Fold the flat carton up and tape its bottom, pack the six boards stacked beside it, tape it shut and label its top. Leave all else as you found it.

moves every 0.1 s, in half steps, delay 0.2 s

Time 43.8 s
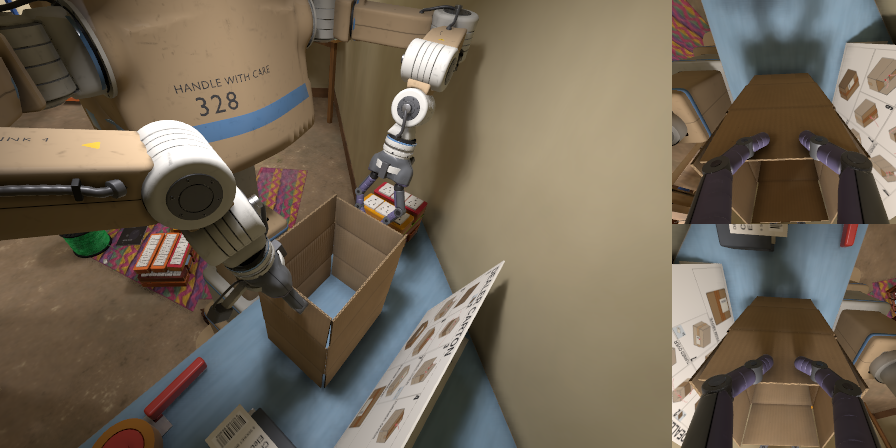C544 R483608323520595524422500563024t500480646i500520646e422525285 L525609374481595476577500437033t500526646i500476647e559533438

L497498501
Rt500497499i500503500 L496498501500498500500t500503500i500496500
R507498504500494500500t500496499 L489500501500494500500t500504500i500495500
R516500509500488500500 L480500498500490500500t500504500i500495500
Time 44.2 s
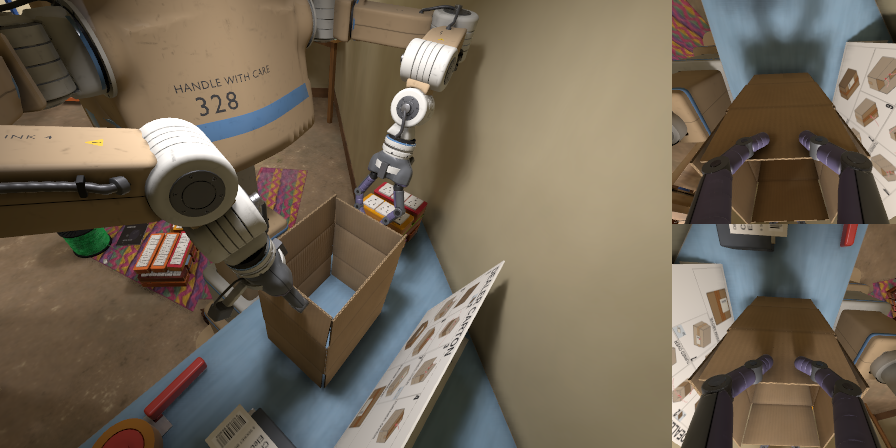C544 R483608323520595523422500563024t500479646i500520646e423525285 L524608373481595476577500437034t500526646i500475647e559533438

R526506519498486499500t500498500 L468506488502486501500t500503500
R535512528497484501500 L459512476503484499500i500496500
R537522537497488501500t500498501i500499500 L460522468503488499500t500502500
R534532544497492501500t500502500i500494499 L463534463503492499500
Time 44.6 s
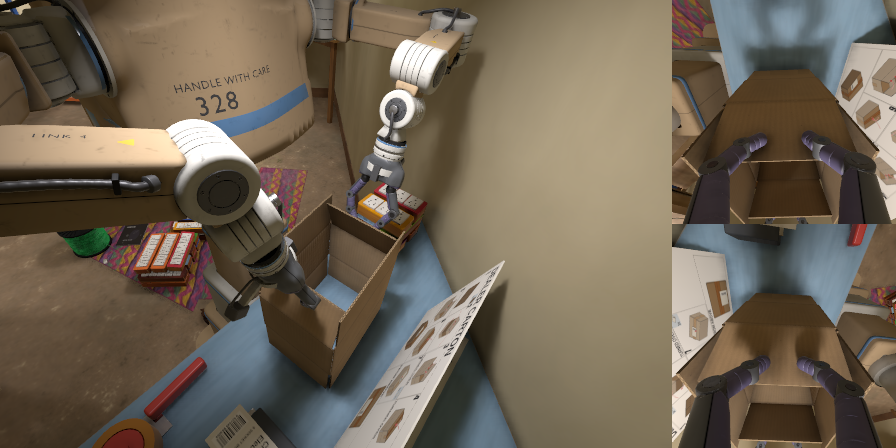C544 R486609325518595524418501558030t500476645i500523646e427525287 L521609372483595476582500442039t500529646i500473646e557534435

R528544545496496501500t500506499i500489497 L468546462503496497500t500498500i500502500
R518552535495498503500t500507498i500488496 L476552471503498497500t500493499i500508499
R509562524492500504500t500498501i500505501e543532529 L483560482506500496500t500489498i500515497
R503566511490500505500t500495502e539530529 L491566495511500493500t500488497i500517496
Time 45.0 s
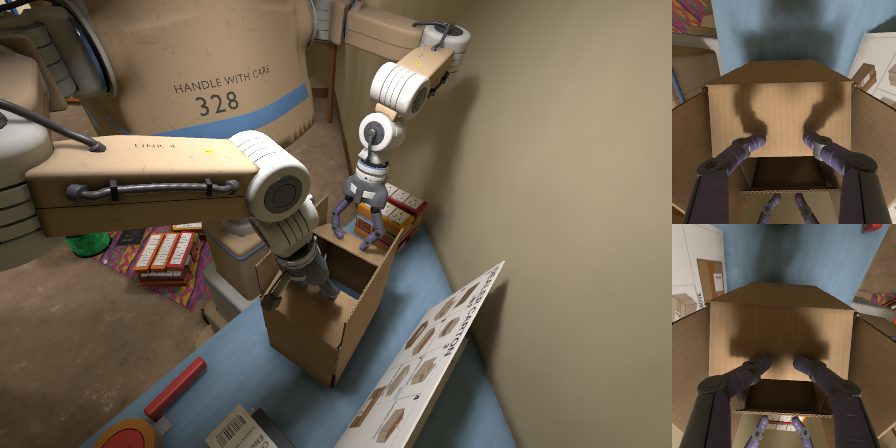C544 R494616332515596523415501552024t500478645i500518645e439529293 L514616364486596477585500447042t500530646i500472646e552538423

R492566498487500508500t500492503 L501566511513500492500t500504501i500494502
R486564485482500511500t500493503i500507502 L510564522518500489500t500509502
R481554473479500512500 L517556533521500488500t500512503
R477542467479500512500i500504501 L521542538519500487500t500509502
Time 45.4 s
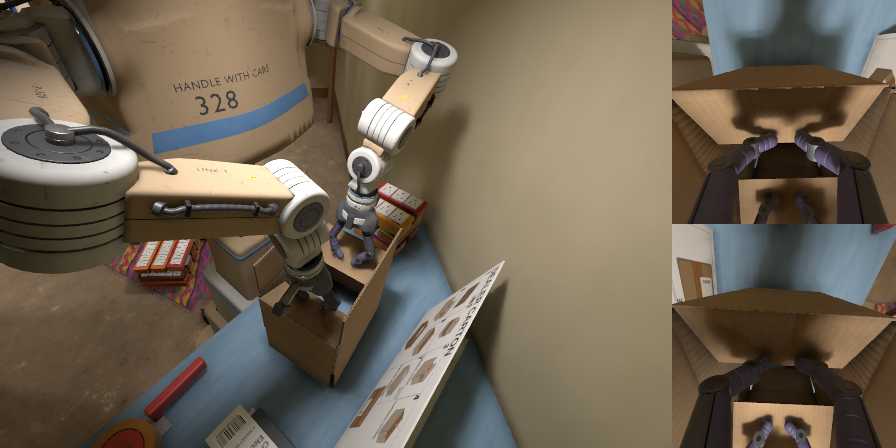C544 R494632334509599514415500552027t500477646i500521646e447535299 L512632363491599486585500448023t500522644i500482645e545544416

R477530467482500509500i500504501 L522530536516498488500t500507502
R481518475487500508500 L517520531513498492500
R487508483490500505500t500502499 L510510522508500494500
R492502491 L504502514505500497500e496488492
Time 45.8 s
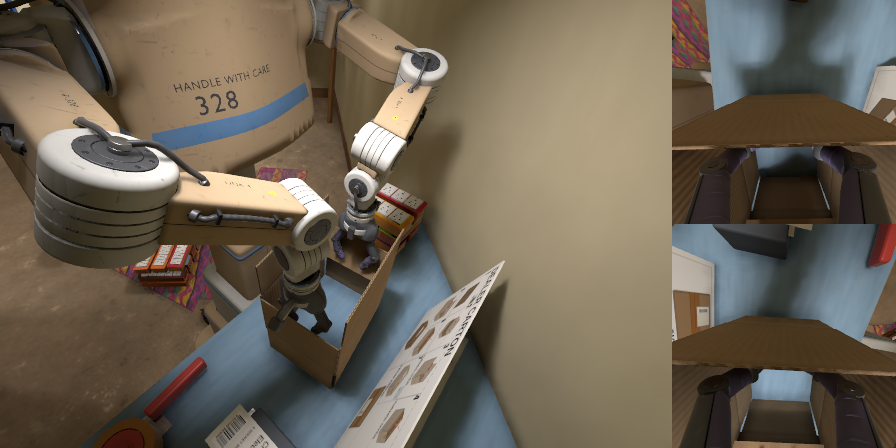C544 R490640326501600501415500552033t500474647i500523646e451540303 L517641370500600499585500448042t500531646i500472647e541548412

R495500496t500503499 L502500507503500499500t500501500e495486490
Lt500499500e497490495
Rt500503499i500500501
Lt500498500
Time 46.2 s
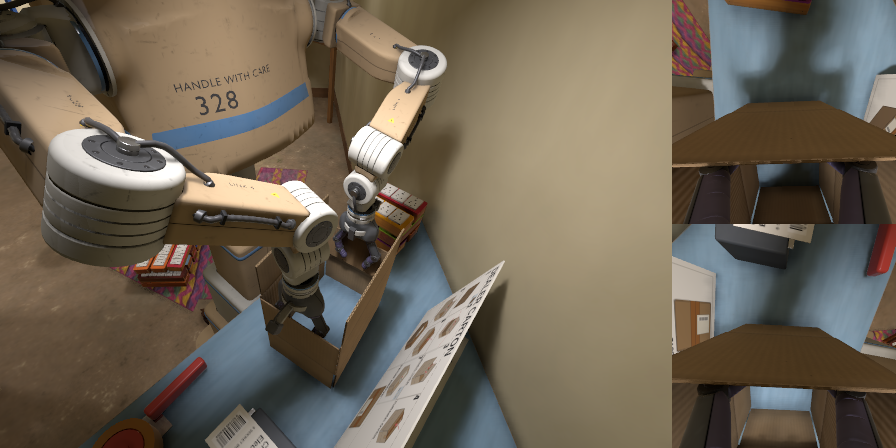C544 R489641325499600498415501552033t500475647i500525647e452540304 L518642372501600502585500447043t500532647i500472647e540547411

Lt500498500
Ri500499500 Lt500497499
R494498498497500501500
Rt500503499 Lt500497499i500500499
R495498496i500498499 L499498508i500501499
hold
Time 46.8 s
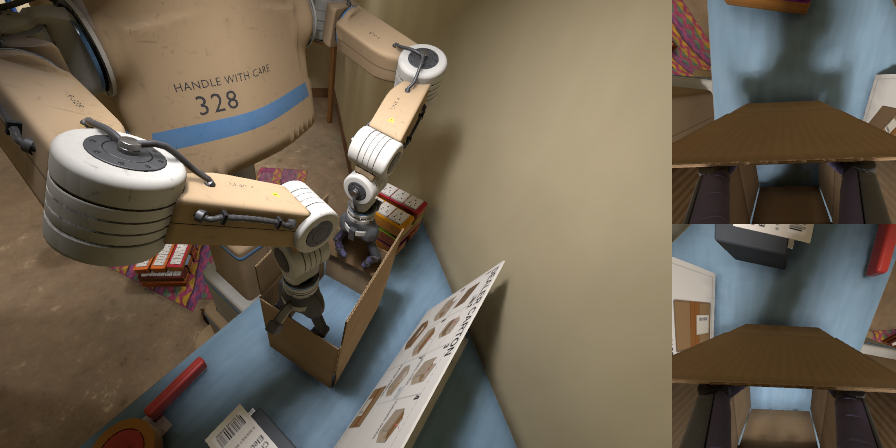C544 R489641325499600498415500552032t500476646i500525647e452540304 L518642372502600502585500447042t500530646i500471647e540546410

Lt500497500
Ri500497500 L502498507i500502500
hold
R495498496500500500500 L500496506i500503500
R498490499503500499500i500496500 L499490504497500501500
R502480507506500496500t500502500i500496499 L495480496492500504500
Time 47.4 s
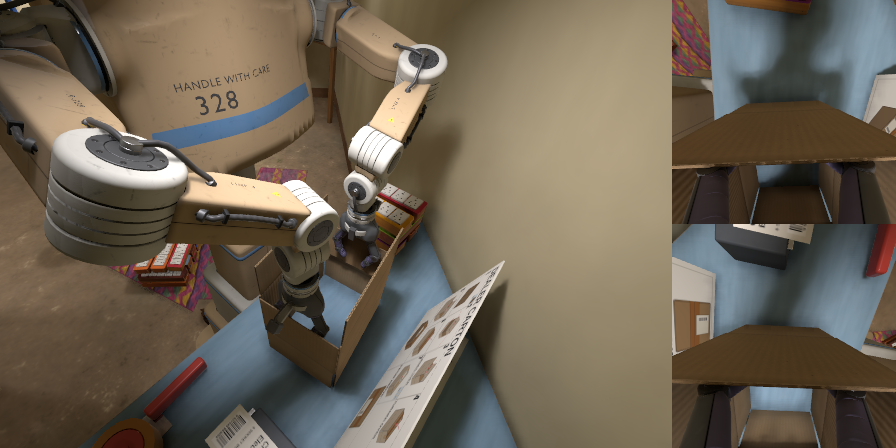C544 R489641325499600497415500552032t500477646i500525647e452540304 L518642372501600502585500447042t500529646i500470646e540546411

R508460520514500490500 L488460486487500508500t500498499
R516440528521500486500 L481440475481500513500i500502500
R519420531523500486500 L479420472479500514500
R519404533523500488500t500499500 L479408472479500514500t500502500
